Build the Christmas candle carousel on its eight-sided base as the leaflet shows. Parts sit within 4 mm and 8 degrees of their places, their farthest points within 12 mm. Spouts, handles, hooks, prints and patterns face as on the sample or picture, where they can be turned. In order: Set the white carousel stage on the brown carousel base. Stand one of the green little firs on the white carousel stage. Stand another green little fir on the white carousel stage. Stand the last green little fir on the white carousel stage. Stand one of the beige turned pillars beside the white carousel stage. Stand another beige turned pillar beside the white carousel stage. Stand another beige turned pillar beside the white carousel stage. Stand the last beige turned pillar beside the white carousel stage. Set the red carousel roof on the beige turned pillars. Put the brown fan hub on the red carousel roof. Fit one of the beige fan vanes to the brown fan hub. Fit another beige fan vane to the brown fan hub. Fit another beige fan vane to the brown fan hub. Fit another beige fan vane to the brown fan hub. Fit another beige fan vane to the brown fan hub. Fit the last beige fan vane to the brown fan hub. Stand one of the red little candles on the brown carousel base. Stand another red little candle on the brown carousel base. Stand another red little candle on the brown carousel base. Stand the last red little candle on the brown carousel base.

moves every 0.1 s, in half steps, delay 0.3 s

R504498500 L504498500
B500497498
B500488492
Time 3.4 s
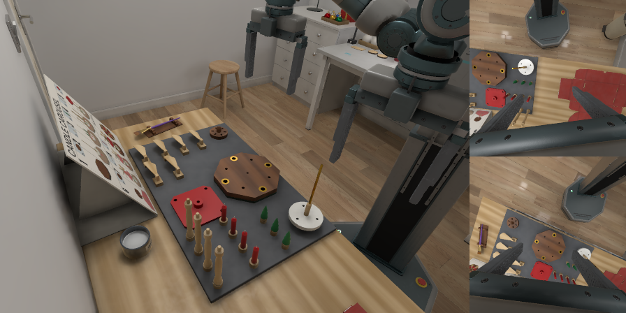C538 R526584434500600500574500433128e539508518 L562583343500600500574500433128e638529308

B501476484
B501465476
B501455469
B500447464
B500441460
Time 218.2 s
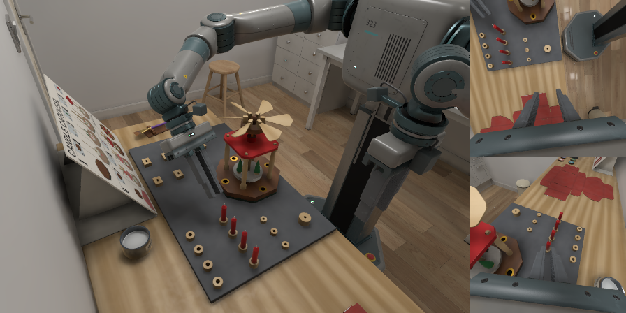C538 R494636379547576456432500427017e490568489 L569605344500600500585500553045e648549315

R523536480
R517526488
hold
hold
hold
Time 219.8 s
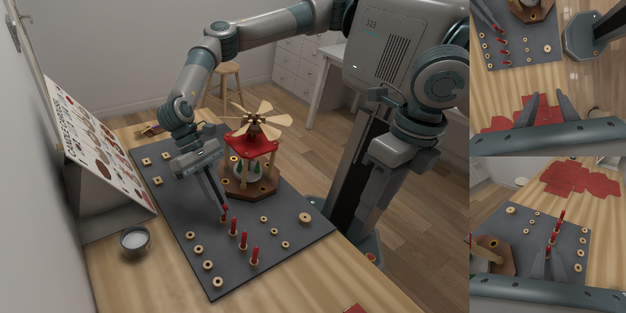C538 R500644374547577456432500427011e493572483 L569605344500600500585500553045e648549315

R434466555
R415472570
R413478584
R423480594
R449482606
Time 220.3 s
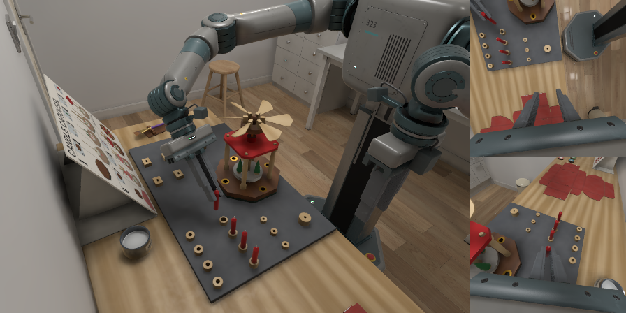C538 R493636379547577456432500427011e491567487 L569605344500600500585500553045e648549315

R476480617e474484605
R503480628e475480626
R526480635e479476639
R546482635
R561484632
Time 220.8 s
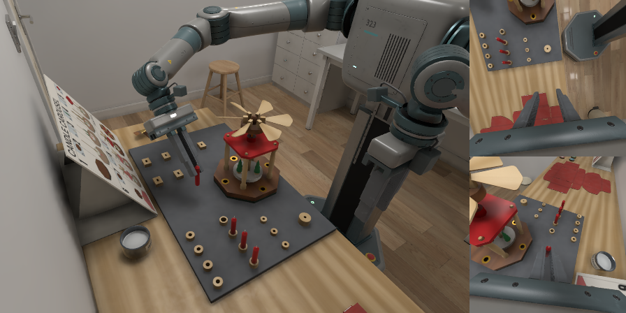C538 R481633396547577456432500427011e486566502 L569605344500600500585500553045e649549315

R572490626
R578496620
R579506603
R574518580e514500582
R565528549
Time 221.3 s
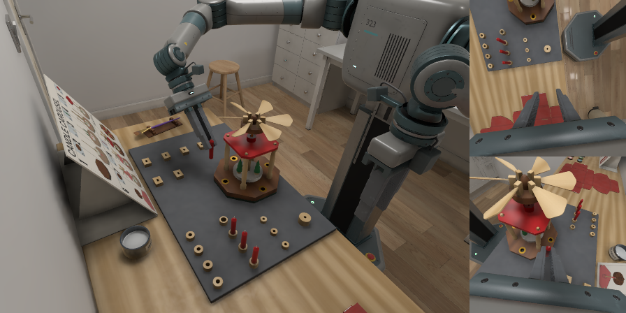C538 R489630421546577456431500427011e484561531 L569605344500600500585500553045e649549315

R552534521
R539536501
R529532492
R520524492
R512512494
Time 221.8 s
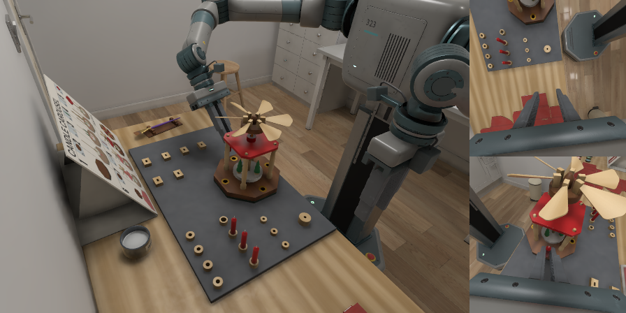C538 R503634436547577456432500427011e486561547 L569605344500600500585500553045e648549315

hold
hold
hold
hold
hold
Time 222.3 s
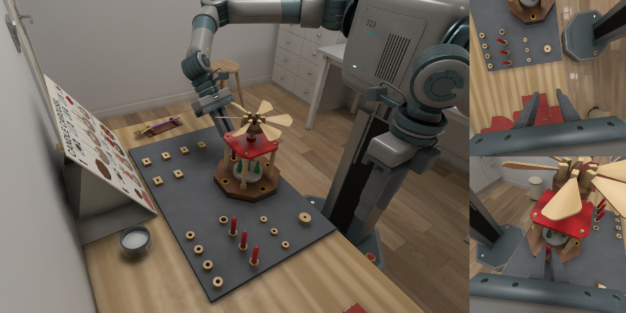C538 R506638435547577456432500427011e486563546 L569605344500600500585500553045e648549315

hold
R500500500
hold
hold
R502498501
hold
hold
R502498501
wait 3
R504500500
R504504500
R504508500
R502510501
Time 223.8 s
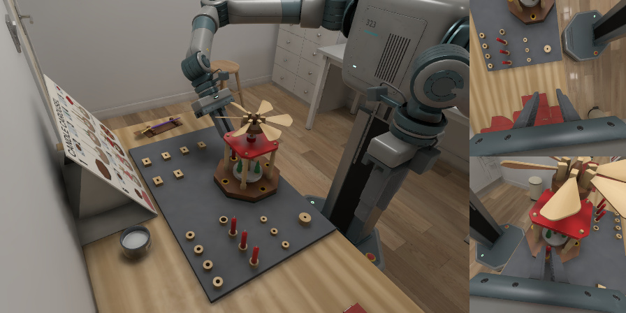C538 R506638434547577456432500427011e486563545 L569605344500600500585500553045e648549315

R502512501
R502514501
R502514501
R502516501
R502518501
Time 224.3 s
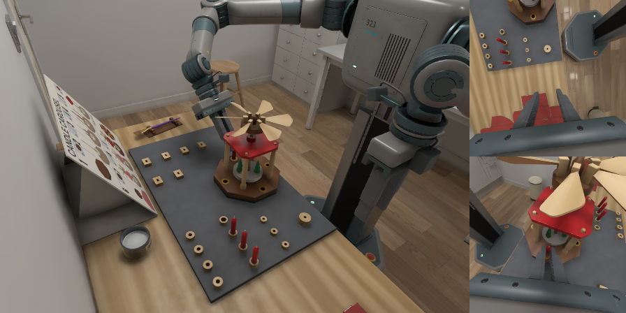C538 R506640434547577456432500427011e486564545 L569605344500600500585500553045e648549315

R502518501
R502520501
R502520501
R502520501
R502520501
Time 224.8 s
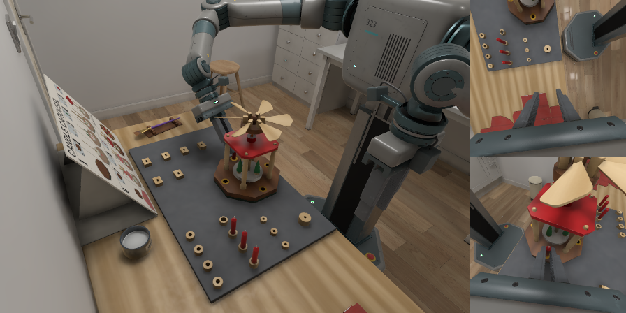C538 R506642434547576456432500427011e486566544 L569605344500600500585500553045e648549315

R502524501
R502528501
R500500500500500500500
hold
R502500501
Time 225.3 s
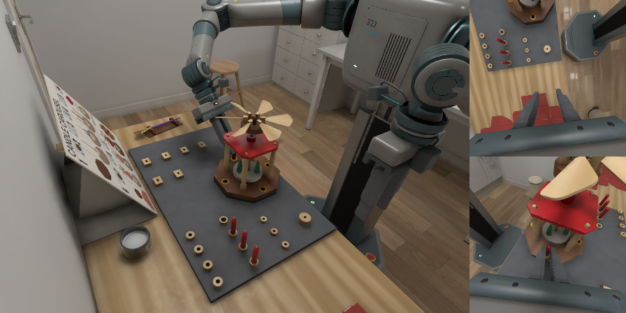C538 R506643434548576456432500427011e486567544 L570605344500600500585501553045e648549315

hold
R502500501
hold
R502500501499500502514 L502498501500500500485
hold
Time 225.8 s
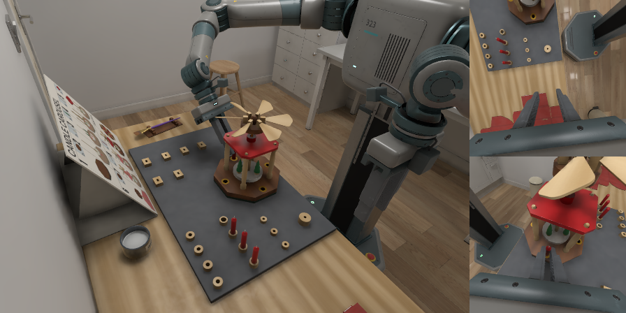C538 R506643434548576456432501427011e486567544 L569605344500600500585500553045e648549315

hold
hold
R502496505 L501498503
R495484511 L488502503
R484470519 L469508500504500502500
R475456528502500501500 L450516498510500507500
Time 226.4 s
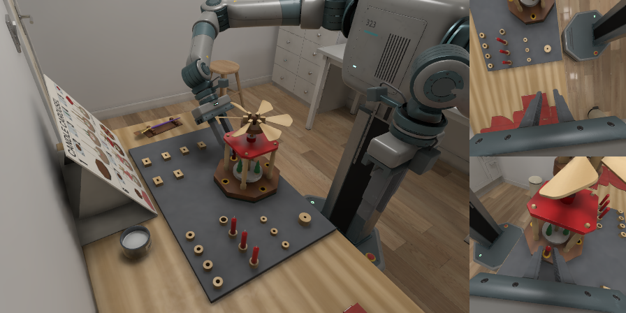C538 R506644434547576456432500427025e486567544 L569605344500600500585500553030e648549315

R468448538503500504500 L434526495517500511500
R463444553507500508500 L420536490527500518500
R461442568513500515500 L412546484533500523500
R454440586520500523500e509428546 L405554481539500525500
R449436604528500529500 L401560479542500529500
